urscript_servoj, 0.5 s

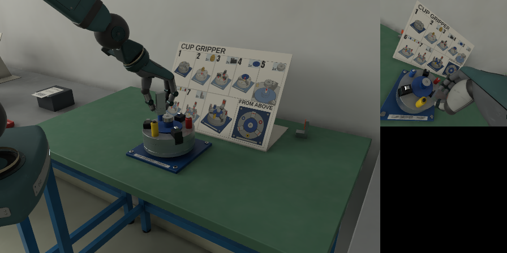R joints -21 -4 137 11 6, 439 162 179, -3 6 -100, 96 27 -2, 18, tips 15 30 124, 24 64 125, 7 63 125. Torso joints 626. Base. Camera 329 -649 505, 21 88 -43, 97 -25 -3
servoj([-0.3598, -0.0731, 2.3913, 0.1887, 0.1104])
rq_move(207)
set_thumb([0.015, 0.030, 0.124])
set_index([0.024, 0.064, 0.125])
set_middle([0.007, 0.063, 0.125])
set_torso([0.626])
set_base([0.000, 0.000, 0.0000])

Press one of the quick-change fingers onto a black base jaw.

servoj([-0.3587, -0.0722, 2.3901, 0.1897, 0.1095])
rq_move(246)
set_thumb([0.019, 0.054, 0.115])
set_index([0.022, 0.052, 0.121])
set_middle([0.006, 0.050, 0.120])
set_base([0.048, 0.000, -0.0009])
